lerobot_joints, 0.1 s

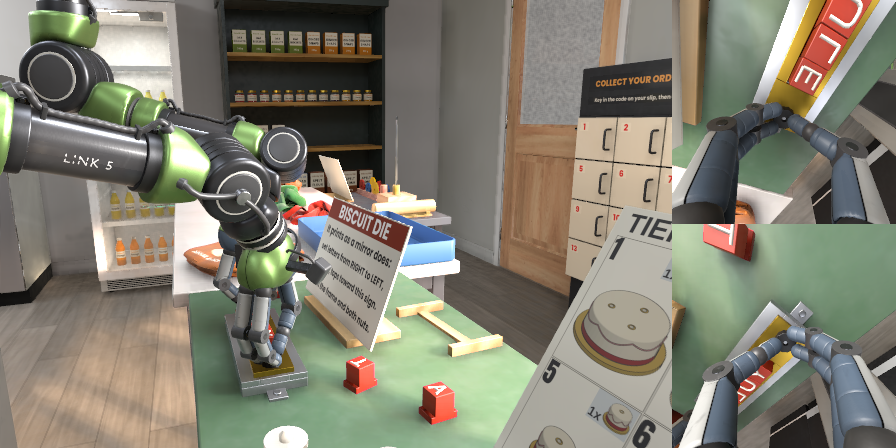R joints -33 -16 91 22 -40 145, 332 -25 46, 0 -1 -100, -56 -83 1, 7, tips 0 -11 142, 12 12 146, -12 15 145. L joints -7 -12 88 24 -108 38, 299 150 46, 0 0 -100, -87 -50 0, 7, tips 0 13 141, 12 -11 145, -12 -13 145. Torso joints 803. Base. Camera 344 -605 328, 12 97 -21, 99 -12 -2
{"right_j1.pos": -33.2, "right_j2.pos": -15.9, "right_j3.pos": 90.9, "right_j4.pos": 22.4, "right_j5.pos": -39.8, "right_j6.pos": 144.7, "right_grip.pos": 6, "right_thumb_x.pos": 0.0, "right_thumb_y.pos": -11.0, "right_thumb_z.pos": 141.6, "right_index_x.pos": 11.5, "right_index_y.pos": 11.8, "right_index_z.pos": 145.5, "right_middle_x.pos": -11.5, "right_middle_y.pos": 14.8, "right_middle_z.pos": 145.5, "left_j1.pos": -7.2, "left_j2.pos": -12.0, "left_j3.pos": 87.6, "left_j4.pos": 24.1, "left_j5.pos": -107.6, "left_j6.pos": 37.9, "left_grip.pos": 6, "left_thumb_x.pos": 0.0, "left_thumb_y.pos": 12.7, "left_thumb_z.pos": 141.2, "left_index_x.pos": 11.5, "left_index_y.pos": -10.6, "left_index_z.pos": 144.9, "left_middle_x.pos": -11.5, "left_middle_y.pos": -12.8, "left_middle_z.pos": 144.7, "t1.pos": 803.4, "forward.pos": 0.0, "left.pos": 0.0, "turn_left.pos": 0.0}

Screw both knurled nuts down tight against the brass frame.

{"right_j1.pos": -36.5, "right_j2.pos": -16.6, "right_j3.pos": 91.0, "right_j4.pos": 8.0, "right_j5.pos": -34.9, "right_j6.pos": 168.3, "right_grip.pos": 0, "right_thumb_x.pos": 0.0, "right_thumb_y.pos": 12.6, "right_thumb_z.pos": 128.1, "right_index_x.pos": 11.5, "right_index_y.pos": -10.0, "right_index_z.pos": 134.4, "right_middle_x.pos": -11.5, "right_middle_y.pos": -8.4, "right_middle_z.pos": 134.5, "left_j1.pos": -9.6, "left_j2.pos": -10.7, "left_j3.pos": 86.0, "left_j4.pos": 18.2, "left_j5.pos": -111.1, "left_j6.pos": 28.0, "left_grip.pos": 0, "left_thumb_x.pos": 0.0, "left_thumb_y.pos": -10.2, "left_thumb_z.pos": 128.8, "left_index_x.pos": 11.5, "left_index_y.pos": 11.0, "left_index_z.pos": 133.5, "left_middle_x.pos": -11.5, "left_middle_y.pos": 9.0, "left_middle_z.pos": 133.6, "t1.pos": 802.9, "forward.pos": -0.2, "left.pos": 0.0, "turn_left.pos": 0.0}
